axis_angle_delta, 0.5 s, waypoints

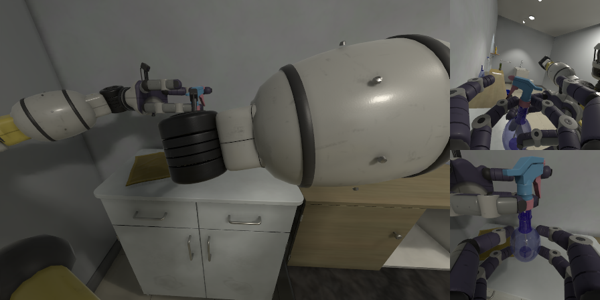R 585 358 215, 76 56 -35, 59 -81 0, 51, tips 29 -38 234, 29 39 234, -29 45 234, -29 -44 234. L 595 368 342, 11 -99 7, -98 -9 20, 152, tips 30 90 234, 29 -88 234, -29 -26 233, -29 26 233. Camera 164 41 431, 80 40 -45, 45 -89 0

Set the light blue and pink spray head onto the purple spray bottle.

right position: 0.0 0.0 0.0; gripper: 3.7; thumb: 0.0 1.1 -0.3; index: 0.0 -1.6 -0.4; middle: 0.0 -1.8 -0.4; ring: 0.0 1.8 -0.4
left position: 0.0 0.0 -1.0; rotation: -0.16 0.98 -0.14 0.2; gripper: 15.2; index: 0.0 0.0 0.0; middle: 0.0 1.2 -0.5; ring: 0.0 -1.2 -0.4
